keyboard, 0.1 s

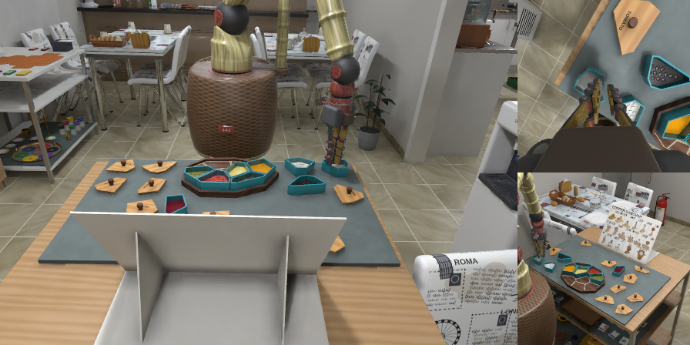R 248 527 1056, -1 100 1, -76 0 -65, 15. Base. Camera 599, 1 48 87, 100 -3 0

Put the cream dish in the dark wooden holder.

> f3 w1 q1
